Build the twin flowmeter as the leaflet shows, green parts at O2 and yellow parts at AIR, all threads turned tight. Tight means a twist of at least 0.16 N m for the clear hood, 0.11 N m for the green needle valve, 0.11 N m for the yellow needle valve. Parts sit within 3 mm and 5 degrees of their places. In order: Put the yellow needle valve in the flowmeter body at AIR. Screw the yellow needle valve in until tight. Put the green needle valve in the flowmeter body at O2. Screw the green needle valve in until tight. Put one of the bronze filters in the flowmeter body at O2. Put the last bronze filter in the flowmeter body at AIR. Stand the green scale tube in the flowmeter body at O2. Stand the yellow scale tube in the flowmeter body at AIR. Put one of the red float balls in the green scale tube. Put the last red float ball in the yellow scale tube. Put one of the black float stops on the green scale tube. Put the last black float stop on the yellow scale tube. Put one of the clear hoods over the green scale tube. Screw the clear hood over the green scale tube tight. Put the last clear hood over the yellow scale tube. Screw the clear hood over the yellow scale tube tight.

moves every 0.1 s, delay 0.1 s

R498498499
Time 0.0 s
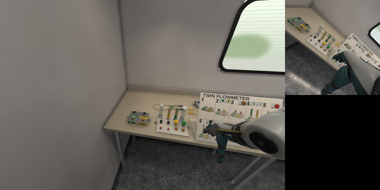C532 R564595310500600500514500599096t515488623i521606624m504606625r487607622l472604602e604601252

R498496499
R499490500e502490496
R499482500e501482494
R498475499e501476493
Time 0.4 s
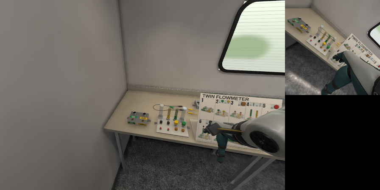C532 R564594311500600500514500599096t515488623i521606624m504606625r487607622l472604602e604601253

R498472498e500475496
R498471499e500475498
R498474500e500476497
R498477501e500477495
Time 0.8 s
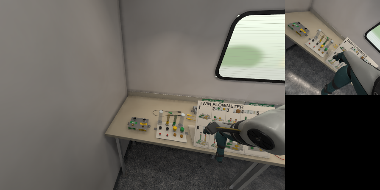C530 R564594314499600500514500599096t515488623i521606624m504606625r487607622l472604602e603602257

R499476500e501477495
R499476500e502476495
R498477500e501477495
R498480500e501479494
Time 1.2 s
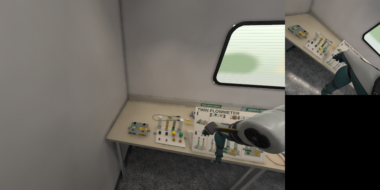C529 R565594316500600500514500599096t515488623i521606624m504606625r487607622l472604602e603603258

R498484500e503481490
R498492500e503488491
hold
hold
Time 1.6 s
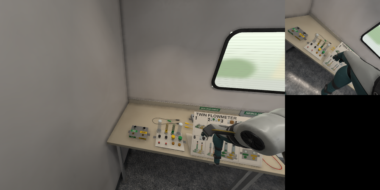C529 R565597317500600500514500599096t515488623i521606624m504606625r487607622l472604602e603605256

hold
hold
hold
B500499505
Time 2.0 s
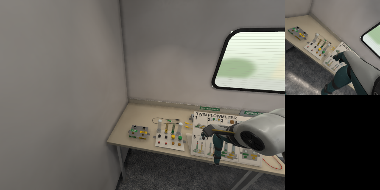C529 R565597317500600500514500599096t515488623i521606624m504606625r487607622l472604602e603604257

B500497516
B499495531
B499493545
B499491556
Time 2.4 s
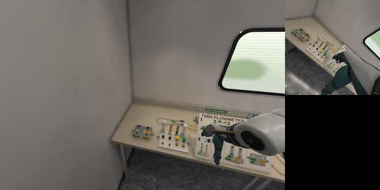C529 R565597317500600500514500599096t515488623i521606624m504606625r487607622l472604602e603604257

B499489564
B498488570
B498488571
B499488571
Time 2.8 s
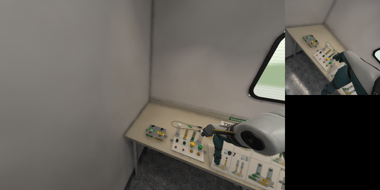C529 R565597317500600500515500599096t515488623i521606624m504606625r487607622l472604602e603604257

B499489566
B499491557
B499492547
B499494535
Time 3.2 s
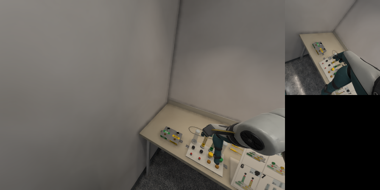C529 R564597317500600500514500599096t515488623i521606624m504606625r487607622l472604602e602604257

B500497520
hold
hold
hold
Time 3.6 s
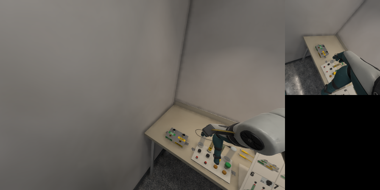C529 R564597317500600500514500599096t515488623i521606624m504606625r487607622l472604602e602604257

hold
hold
hold
Ri498500500m500487500r500495501
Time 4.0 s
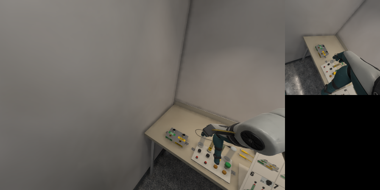C529 R565597317500600500514500599096t515488623i521606624m504606625r487607622l472604602e603604257

Ri496500500m500461491r500472499l501485506
Ri495500500m501444468r501440477l505454502
Rm502454454r502442452l507437477
Ri498500500m502477460r505467448l506453454
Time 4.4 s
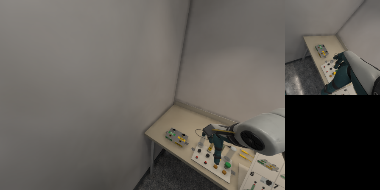C529 R565597317500600500514500599074t515488623i516604624m505549595r488547599l474557603e603604257

Rm501494479r502492471l504482458
hold
Rr500500498l501500496
Rr500501496l501500497
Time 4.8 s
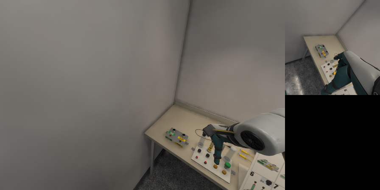C529 R565597317500600500514500599072t515488623i515605624m506543575r490540570l478538562e603604257

R497499500500500501500r500500498l501500498
R494500501500499502500r500500498
R492501502500499504500
R489503503500499507500
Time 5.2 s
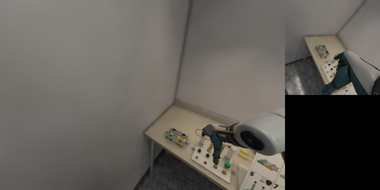C529 R563597317496600500514501599072t515488623i515605624m506543575r490540567l479538560e602605257

R486504504500499510500
R483504505499498512500
R480504505499498514500
R477504506499499517500
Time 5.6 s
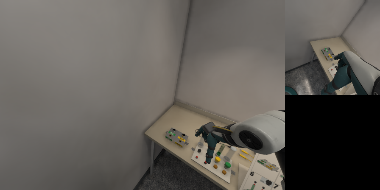C529 R556599319479598499511504599072t515488623i515605624m506543575r490540566l479538560e600608256

R476503506499500519500
R475502507498500522500
R474500508498501525500
R475497510497503528500
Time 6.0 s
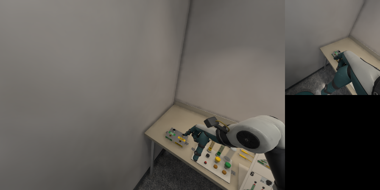C529 R545600322450586497509509599072t515488623i515606624m506543575r490540566l479538560e597613253

R477492513496506530500
R481488518496508532500
R486485522495510534500
R493482526494513535500
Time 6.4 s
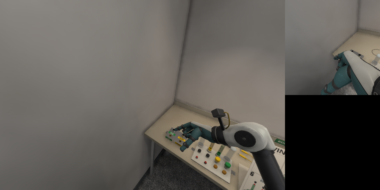C529 R536595330416554500513521597072t515488623i515606624m506543575r490540566l479538560e593618251

R500480531493515537500
R509479535492517539500
R518480538491518541500
R526483540490519542500
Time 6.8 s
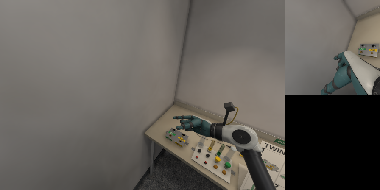C529 R539585345402502519518541589072t515488623i515606624m506543575r490540566l479538560e588622251

R535488542489520544500
R544495541488521545500
R552504539488522547500
R557514535488522548500
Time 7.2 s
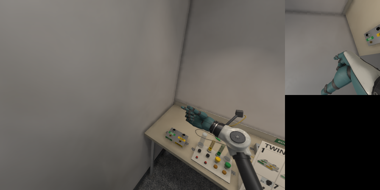C529 R559581364429449550507564576072t515488623i515606624m506543575r490540566l479538560e583626251

R561522529488522550500
R561528522490522553500
R558532513492522555500
R551533504494520556500
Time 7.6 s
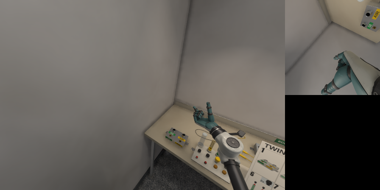C529 R588592374499430571476569568072t515488623i515606624m506543575r490540566l479538560e576630250

R543528497498518554500
R537524492503517553500
R532518490507518552500e481507503
R526510490509519548500e483504508
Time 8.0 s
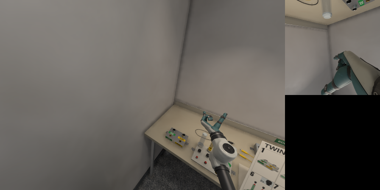C529 R608605372564454561451537579072t515488623i515606624m506543575r490540566l479538560e568633250

R521500491512519543500
R516494491513519538500
R512492491513519534500
R509492490513519532500
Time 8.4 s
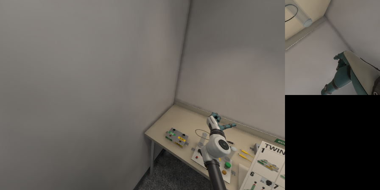C529 R618608367594493534466496594072t515488623i515606624m506543575r490540566l479538560e562633256

R506494490512518530500
R504499490511518529500
R503504491509518528500
R503509491507517527500
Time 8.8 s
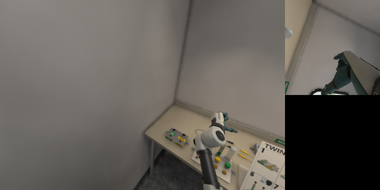C529 R621610362594531511498473596072t515488623i515606624m506543575r490540566l479538560e557631264

R502512492506517525500
R500515492504517523500
R499515492502516521500
R497515492501516520500
